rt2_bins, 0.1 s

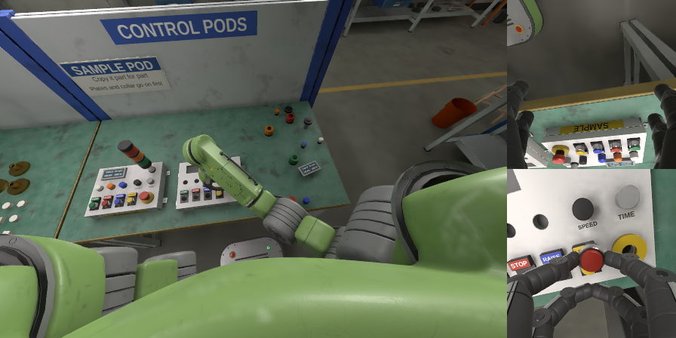R 388 87 118, 0 -1 -100, -25 -97 2, 20, tips 19 -17 146, 18 19 146, -18 5 141, -18 -5 141. L 151 576 124, 31 -9 -95, 28 96 0, 126, tips 18 74 147, 18 -74 147, -18 -74 147, -18 74 147. Base. Head -10 62. Camera 95 -9 771, 46 -8 -88, -18 -98 0

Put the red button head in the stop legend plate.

0 123 150 126 128 128 130 244 128 127 128 128 128 128 128 129 129 128 128 128 128 128 128 128 128 128 0 128 128 128 128 128 128 128 128 128 128 128 128 128 128 128 128 128
